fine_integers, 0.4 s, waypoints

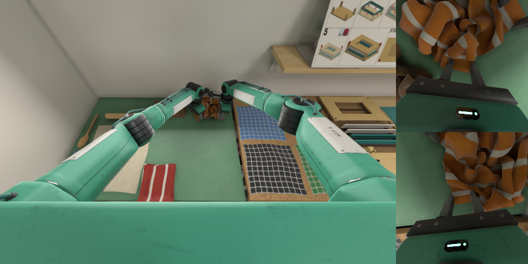R 751 -141 795, 0 12 -99, 100 2 0, 41. L 742 -1 795, 6 -10 -99, -82 -57 0, 41. Base. Head 0 55. Camera 129 -1 1506, 57 0 -82, 0 -100 0
75099,-14052,79509,-21362,-21847,-1288,4075,74203,-92,79488,27291,-14281,1552,4098,0,0,0,2,9610

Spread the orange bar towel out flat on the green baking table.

75053,-13973,79043,-21342,-21852,-1276,4085,74252,-75,79138,27292,-14275,1546,4099,22,0,0,2,9610
